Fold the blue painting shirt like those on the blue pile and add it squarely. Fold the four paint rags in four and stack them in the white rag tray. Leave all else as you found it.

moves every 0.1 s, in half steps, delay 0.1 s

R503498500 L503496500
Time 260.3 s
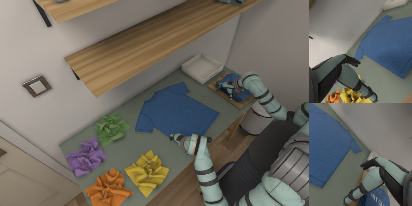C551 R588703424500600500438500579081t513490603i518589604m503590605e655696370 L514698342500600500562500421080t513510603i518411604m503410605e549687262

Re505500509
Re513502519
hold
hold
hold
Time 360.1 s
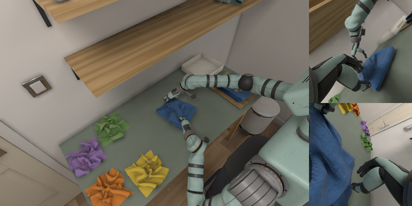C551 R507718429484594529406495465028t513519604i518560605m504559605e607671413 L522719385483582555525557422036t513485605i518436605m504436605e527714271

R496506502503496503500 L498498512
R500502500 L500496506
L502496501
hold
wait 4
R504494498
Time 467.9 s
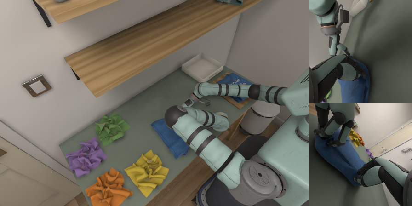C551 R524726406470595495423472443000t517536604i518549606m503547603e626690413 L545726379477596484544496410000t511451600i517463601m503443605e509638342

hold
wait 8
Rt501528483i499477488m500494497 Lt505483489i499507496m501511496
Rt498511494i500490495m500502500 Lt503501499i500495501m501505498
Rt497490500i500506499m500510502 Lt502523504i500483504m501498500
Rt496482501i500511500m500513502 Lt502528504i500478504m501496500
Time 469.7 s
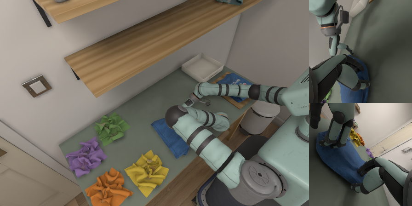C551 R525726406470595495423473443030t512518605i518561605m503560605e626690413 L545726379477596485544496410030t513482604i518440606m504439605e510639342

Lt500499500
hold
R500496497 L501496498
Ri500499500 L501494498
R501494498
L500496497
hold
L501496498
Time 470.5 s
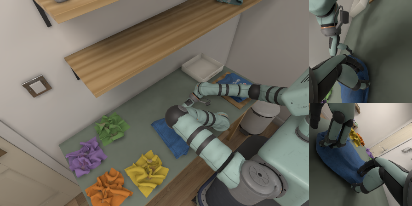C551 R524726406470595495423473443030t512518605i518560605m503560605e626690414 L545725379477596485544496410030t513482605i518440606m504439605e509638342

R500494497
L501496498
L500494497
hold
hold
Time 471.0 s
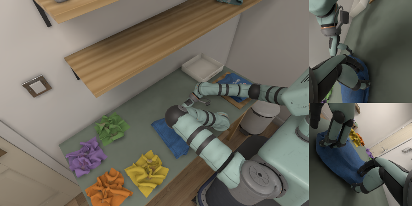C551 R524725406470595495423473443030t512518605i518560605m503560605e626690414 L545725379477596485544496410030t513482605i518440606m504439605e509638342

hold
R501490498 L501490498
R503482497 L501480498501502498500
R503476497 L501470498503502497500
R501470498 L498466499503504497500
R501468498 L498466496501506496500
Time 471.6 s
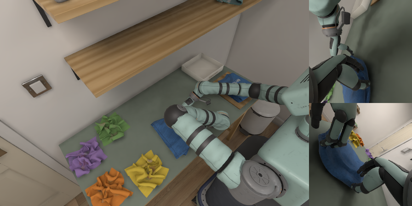C551 R524722406470595495423473443030t512518605i518560605m503560605e626688415 L545721379478597486542496410030t513482605i518440606m504439605e508634340

R500468497 L498466496502508494500
R492468494503502500500 L494470492501512493500
R486472491507504498500 L486474488500512494500
R482476490507504498500 L483478486500510494500
R478476489506502500500 L484484484500510494500
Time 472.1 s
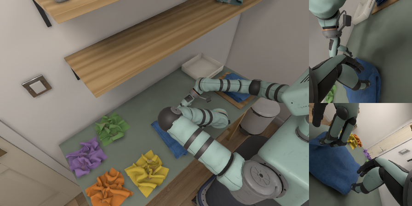C551 R522714405471596499421475444030t512518605i518560605m503560605e624683417 L543713378482598489533495406030t513482605i518439606m504439605e500629332

R481482489506502500500 L486488486501508496500
R486488491 L489492491503506497500
R495494496503500500500 L495496496
L500498497
R501496498
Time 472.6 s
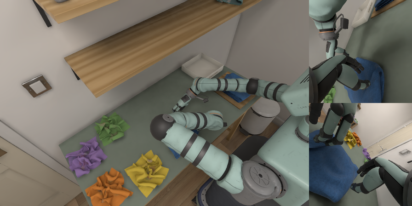C551 R518712403471596503421478444030t512518605i518560605m503560605e621682417 L540711375485598491528495404030t513482605i518439606m504439605e496629326

hold
hold
Le487538487
L503496500e472580471
Le473604464
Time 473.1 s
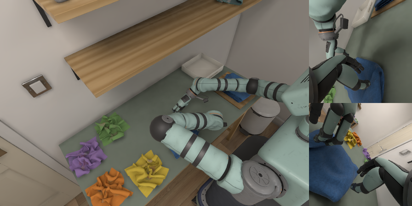C551 R518711403471596503421478443030t512518605i518560605m503560605e621681416 L540711375485598490528495404030t513482605i518439606m504439605e494637323

Le478610464
L501498498500500500500e491608464
R503496500 Le501612464
Le514614465
Le525616467
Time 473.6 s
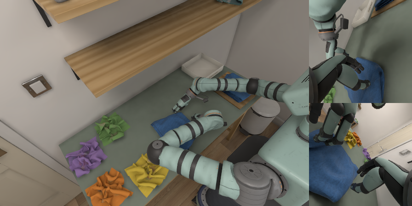C551 R518711403471596503421478444030t512518605i518560605m503560605e621681416 L540711375485598490528494404030t513482605i518439606m504439605e492667314

Le539614470
Le553614471
Le556600477
L501498498e537556487
hold
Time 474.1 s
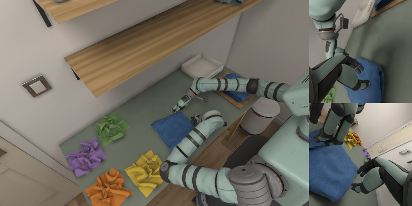C551 R518711403471596503421478444030t512518605i518560605m503560605e621681416 L540711375485598490528494404030t513482605i518439606m504439605e504692307

hold
hold
R494498495502502501500t500501500 L498496493500506500500t500498500i500502500m500502500
R485498490503502500500t501507499i500497500m500498500 L490496487500514497500t500494499i500505499
R473496485506504500500t500502500i500498500 L484496479501520496500t500498500i500502500
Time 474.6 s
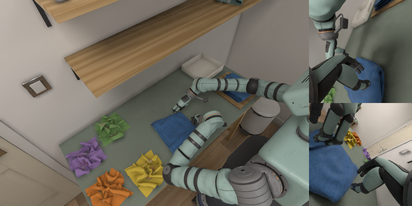C551 R517712403471596504420478444029t512518605i518560605m503560605e619681416 L540711374485598490525494403028t513481605i518440606m504440605e503692305

R467496483508504499500t501507498i500496499m500497499 L478498474501526496500m500501500
R461498481508504499500t500498500i500501500m500499500 L474498468500532494500
R457498480508506499500i500501500 L470498464501534493500
R459498481510506498500m500501501 L467500465502534494500
R461498481511506499500 L467500465501534496500
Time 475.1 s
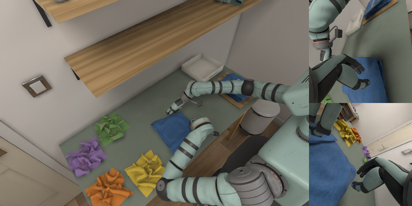C551 R507712398473595512418483446025t513521604i518558605m503558605e608678410 L532712366488599495497495400025t513479604i518442606m504441605e496688285

R460498482511506499500 L467500465500536494500
R462500483510506501500 L467500465501536493500
R462504483508506499500 L466502466501536493500
R463508485510504498500 L466506466500536494500
R466514485510504498500 L464514465500534494500e503486453
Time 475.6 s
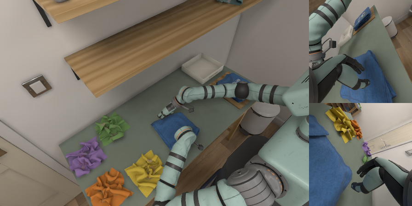C551 R495713394475594522415489449026t513520604i518559605m503559606e597674402 L523713357493600499463497407025t513479604i518442606m504441605e493680267

R466520485508506496500 L464520465500534494500e506494458
R468522486508506496500 L466524466500532494500
R473522488507504498500 L469526469500528494500
R481516492506502500500e468480460 L477520478498524496500
R488510495506502500500e476480469 L486512486498516499500
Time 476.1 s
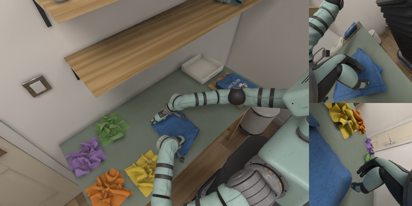C551 R486720390479593529412495452026t513520604i518559605m503559606e586669389 L513719347500600500438500422025t513479604i518442606m504441605e494679259

R497502497e485488480 L494506492500508500500
hold
hold
hold
hold
hold
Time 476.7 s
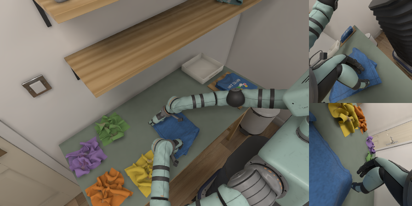C551 R484721390480593531412497453026t513520604i518559605m503559606e585668387 L512721346500600500433500425025t513479604i518442606m504441605e495679258

R508496499
hold
hold
hold
R506500500 L503502500
R506504500 L504506501
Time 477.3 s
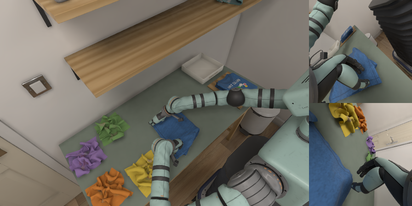C551 R485721390480593531412497453026t513520604i518559605m503559606e586669388 L512721346500600500433500425025t513479604i518442606m504441605e495679258

R506510500 L504512501
R506514500e495498493 L504516501
R507518498e494498492 L507520501
R507520501e495502488 L507522501
R508520499e494504485 L506520502
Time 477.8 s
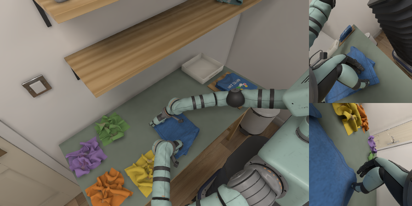C551 R485726390480593532412497453026t513520604i518559605m503559606e585669386 L512726347500600500434500425025t513479604i518442606m504441605e496683258

R507516498e494504485 L506518502
R506512500e496502486 L504514501
R506508500e496500489 L504510501
Re498500493 Li500499500
Rt501500501 Li500498500
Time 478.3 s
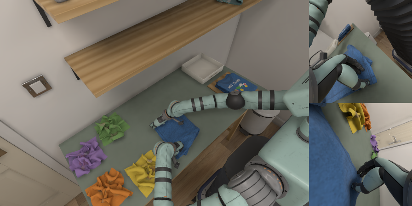C551 R486730390479593532412497453026t511520604i518559605m503559606e584669384 L513730347500600500434500425024t513479604i518443605m504442605e498685259

Rt502500501
Li500497501
Rt502502501i500498501m500496500 Lt500497500i500500501m500501501
R506502502t502505500i500496500m500494499 Lt500495500i500503501m500503501
R507502504t502506500i500495500m500494500 L504504501t500495500i500504501m500504501
Rt502506500i500494500m500494500 Lt500495500i500505500m500505500
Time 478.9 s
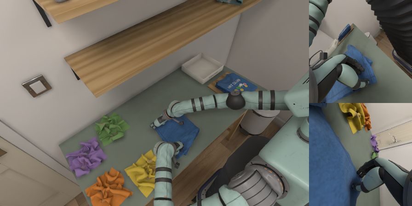C551 R486730390480593532412497453020t511522605i517556605m503555605e584669385 L513730347500600501434501425019t513477605i518445605m504444605e498685259

R505502504t501505500i500495500m500495500e500496503 L503506500t500495500i500506500m500505500
R505502504t502505500i500494500m500494500e502494504 L503506500t500495500i500506500m500505500
R506502502t502506500i500494500m500494500e503498505 L503506500t500495500i500502500m500505500
R506502502t501506500i500494500m500495500e504500508 L503506500t500495500i500499500m500505500
R507502504t501506500i500493500m500494500e504500508 L503506500t500495500m500505500
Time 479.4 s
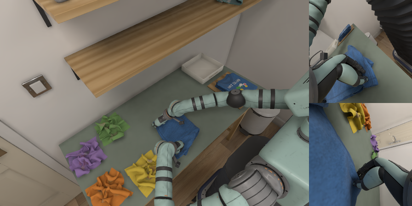C551 R487730391480593532412497453007t511528605i517549606m503546606e585668387 L514730348501600501434501425006t513470605i517450606m504452605e498686260

Rt501506500i500493499m500494500 Lt499495500m500505500
Rt502507500i500497499m500494500 Lt499495500m500505500
Rt502508499 Lt500494500m500505500
Rt502510497i500492498m501495498 Lt500494499m500506499
Rt504523490i499482493m502490494 Lt501492497i500503499m500502498
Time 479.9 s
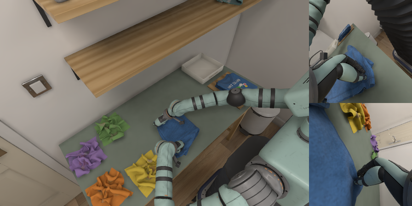C551 R487730391479593532412497453000t511533606i518547606m503542607e585668388 L515730348500600501434501425000t513463605i517451605m503458606e498686260

Rt506534481i497474487m502486491 Lt502478491i500514495m501508496
Rt506538477i497473485m503484490 Lt504468483i499521491m501512494
Rm503486491 Lt504467480i499522489m501513493
Rt506537478
hold
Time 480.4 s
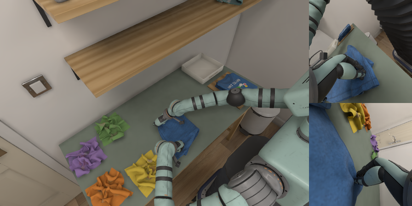C551 R487730391479593531412496453000t511535605i518542606m503540606e585668388 L514730348500600500434501425000t512454603i518454605m504462604e498686260

Li498521489
Ri496476486
R504498501 L501500498
R506492502 L503492500t506475483m501508495
R509482505 L507482501t506478485i498517491
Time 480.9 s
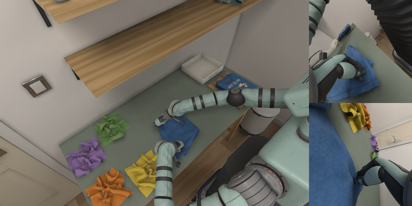C551 R487730391479593531412497453000t511536605i518541605m503540606e585667388 L514730348500600500434500425000t511448600i518458603m504467601e498685260

R512472507e508478530 L512472502
R515464507e510474532 L515466504
R515462507e511478527 L515464504
R513462506 L513464503
R510472503 L509472502t502504501i499500500m500495502
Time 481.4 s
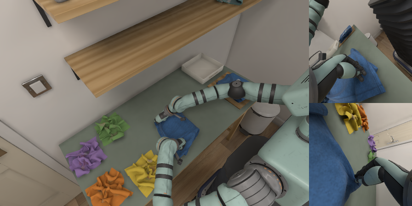C551 R489722394479593532412497453000t511536605i518541605m503540606e588661397 L517723349500600500434500425000t511447600i518459603m504467601e495682261

R506480502 L507482501t502506502
R506488502 L504490501t502504501i499502500
R506494500 Lt505485489i498515493m500502499
Lt503492494i499511496m499499500
Lt501499498i500504499m499496501
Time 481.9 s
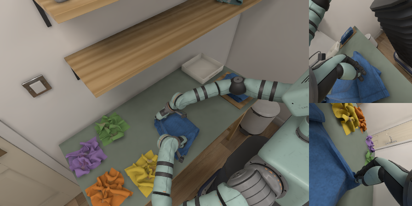C551 R489719394480593531412497453000t511536605i518541605m503540606e589660399 L518720350500600500433500425000t512448599i518459603m504466601e494680262

Lt500508503i500498502m498493503
Lt499511504i500495502m499493503
L501498498t499511504m499493503
L498502496501502498500t499517505i501493502m498488504
L494504495501504498500t499527505i501485502m498479504
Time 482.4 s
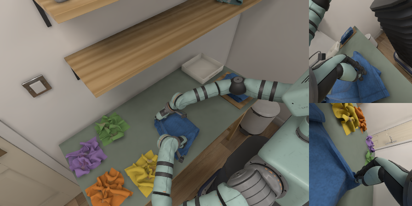C551 R489719394480593531412497453000t511536605i518541605m503540606e589660399 L518720349500600500433500425000t512451599i519456605m504464600e494681261

L492506494501506498500t498534504i501480502m498473504
L492506491503506497500i501482502m499479504
L494506492503504497500t499516500i500491500m501488501
L492506494503504500500i499497499
L492506494503504500500t501502501
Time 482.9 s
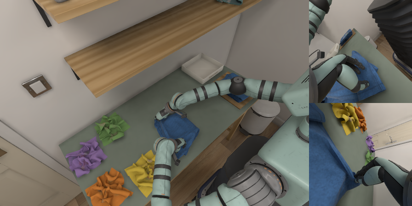C551 R489719394480593531412497453000t511536605i518541605m503540606e589660399 L515722348503600502430504429034t510484603i520436607m502438605e495681259

L492508494501504498500i499500499
L492506494503504497500
L494506495503504497500t501500500i499500499
L498506496i499500500
L503508497t501499501i499500500
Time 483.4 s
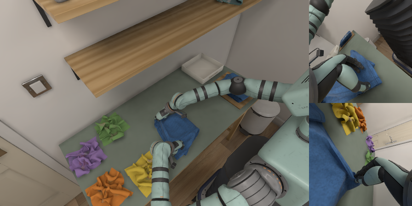C551 R489719394480593531412497453000t511536605i518540605m503540606e589660399 L512725346505600504427507432037t511486604i519436605m503436605e497682258

L503512500i499500500
L503514500
L503514500t501500500
L503514500
L501510498
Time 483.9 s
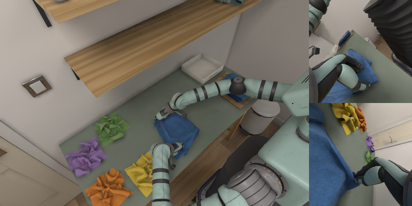C551 R489719394480593531412497453000t511536605i518540605m503540606e589660399 L513729346505600504427507432036t512485605i518436606m503436605e498685258

L501506498
Lm501501501
hold
hold
hold
L501504498499500502500i500501500
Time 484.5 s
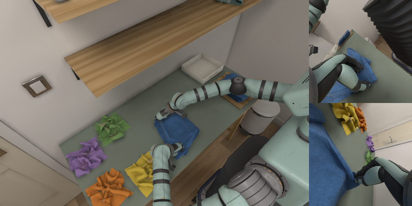C551 R490719394479593531412497453000t511536605i518540605m503540606e589660399 L513730346505600505427507432036t513485605i518436605m503436605e498685258

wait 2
L503504500t500495500i500506500m500505500
L504504501497500503500
L506504502m500505500
Lt500495500i500507500m500505500
L504506501500500500500t500496500m500505500
L504506501501500498500t500496500i500507500m500505500
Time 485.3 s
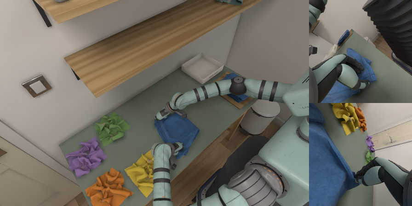C551 R490719394479593531412497453000t511536605i518540605m503540606e588660399 L513730347504600504427506432026t513479605i518441606m503441605e498686259

L503506500t500495500i500508499m500505500
L503506500501500498500i500508499m500505500
L503506500501500498500t500496500i500502499m500505500
L503504500501500498500t500495500m500505500
L501504498503500497500t500495500m500505500
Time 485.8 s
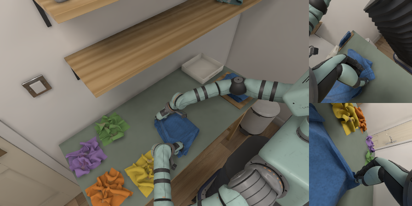C551 R490719394479593531412497453000t511536605i518540605m503540606e588660399 L514730348507600507427510432015t513474605i518446606m503447605e499687259

L501504498t500495500m500501500
L503504500t500494499
Lt500494499
Lt500495500
L501504498500500500500t500496500
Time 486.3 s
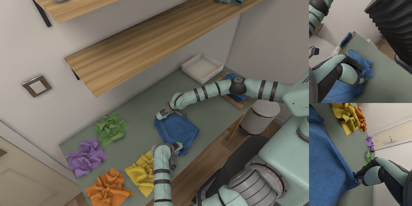C551 R489719394479593531412497453000t511536605i518540605m503540606e588660399 L514730348508599508428512432007t513467604i518446605m503448605e499687258

Lt500496500
Lt500494499
Li500499500
Lt501491497i499503499m500502499
Lt502480490i499512496m500507497
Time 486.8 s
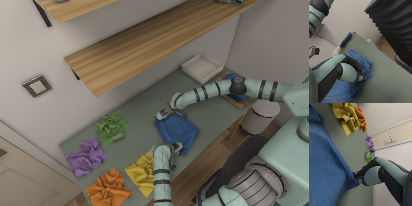C551 R489719394479593531412497453000t511536605i518540605m503540606e589660399 L514730348509599509428512432004t513463605i518446605m503448605e499687258

Lt504470482i499520492m501511495
Lt505469480i499522491m501512495
hold
L501502498
L503498500496500502500
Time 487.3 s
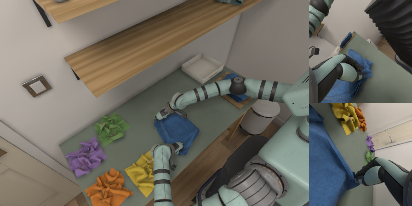C551 R489719394480593531412497453000t511536605i518540605m503540606e589660399 L514730348509599509428512432000t512460603i516447605m504448604e499687258

L504490501495498503500
L509478502496496505500
L513468503495496506500e489488509
L516464506494496508500e487486515
L516462506494496508500e485482518
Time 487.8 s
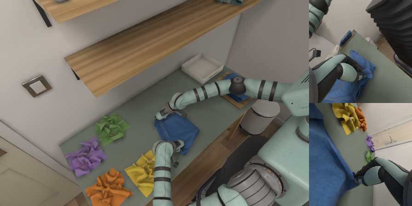C551 R489719394480593531412497453000t511536605i518540605m503540606e589660399 L516725349504600504429506429000t512460604i516448604m504449604e497684260

L512468505494496508500
L509476502
L507484501496498502500
hold
L503496500500500500500
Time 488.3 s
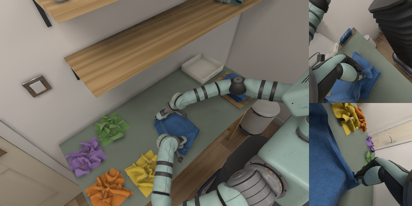C551 R489719394480593531412497453000t511536605i518540605m503540606e589660399 L518720349500600499431500428000t512460604i516448604m504449604e494680262

hold
hold
hold
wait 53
R507488501 L506490502
R509478502502500501500 L510480503
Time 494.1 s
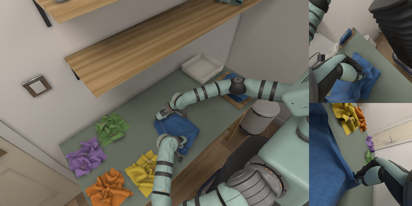C551 R490719395480593532412497453000t511536605i518540605m503540606e589659399 L518719350501600500431500428000t512460604i516448604m504449605e494680263

R513466506 L516468506
R515458510503500503500 L519460508500498500500
R518454513 L524456512
R522454514503500503500 L528454513500498500500
R523454516504500501500 L530456514500496500500
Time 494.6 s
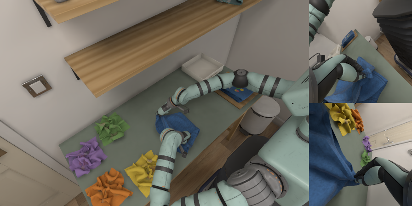C551 R493708398478591534412496453000t511536605i518540605m503540606e593652407 L523709352500600500432500427000t512460604i516448604m504449605e490676267

R524456518504500501500 L530458514
R526458519e523470525 L531458516
R529460522 L534460518
R532460524500500500500 L537460518
R535460527 L539460519
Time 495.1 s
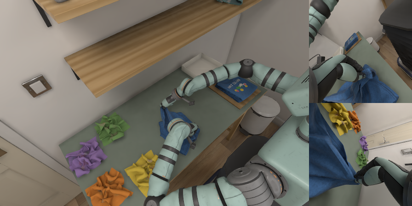C551 R500698404477590536412496453000t511536605i518540605m503540606e600645415 L532699357500600500433500426000t512460604i516448604m504449605e487671277

R537464528502500501500 L540462521e497494550
R537468528 L542464522
R538474529 L542470522
R539478528 L542476525
R541486529 L541482526
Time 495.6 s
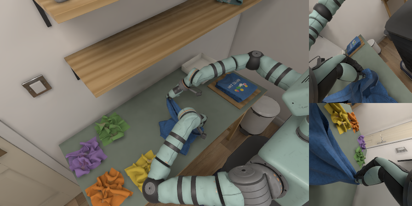C551 R509690412476590537412496452000t511536605i518540605m503540606e610640422 L542690364500600500433500426000t512460604i516448604m504449605e487669291

R541492529 L542488528
R542492528498500499500 L544492529
R544492529 L544492529
R545494530498500499500 L542492530e519508555
R544494532e538494514 L544494532e523508556
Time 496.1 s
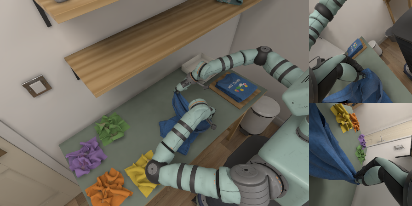C551 R520689421477591536412496452000t511536605i518540605m503540606e622639428 L553689372500600499433500426000t512460604i516448604m504449605e490669306

R544494532498500499500 L544494532e525504555
R542496530498500499500 L544496529e526502550
R541498529497500497500 L544498529502498501500e527500549
R541498526 L542498528500498503500e529498550
R541504526498500499500 L541502526496500505500e530496548
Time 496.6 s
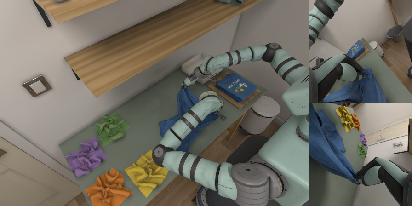C551 R532689430478592534412496452000t511536605i518540605m503540606e633638431 L565689382499600499433499425000t512460604i516448604m504449605e497668321

R539510528497500497500 L541508529493500505500
R538518526496500499500 L541516529495500506500
R538524526496500499500 L541522526495500506500
R536526525497500497500 L538526526495500506500
R535528524 L536528525495500506500
